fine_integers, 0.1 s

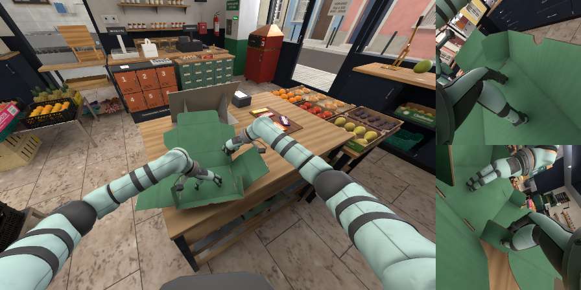R 599 -91 930, 29 9 -95, -9 99 7, 0, tips 13 35 104, 19 45 105, 4 46 105. L 461 13 873, 1 -2 -100, -12 99 -2, 81, tips 13 6 103, 18 -89 104, 3 -90 105. Base. Camera 123 -6 1417, 74 -5 -67, -6 -100 0
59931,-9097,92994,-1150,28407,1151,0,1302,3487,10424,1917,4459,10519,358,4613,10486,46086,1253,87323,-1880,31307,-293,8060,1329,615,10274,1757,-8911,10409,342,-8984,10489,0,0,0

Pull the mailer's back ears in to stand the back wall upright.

60009,-9083,92961,-1150,28420,1149,0,1492,5325,9604,1696,3300,10004,343,4077,10268,46225,1466,86770,-1955,31336,-18,6786,1142,514,10276,1763,-8927,10404,141,-8187,10693,-5,0,-5
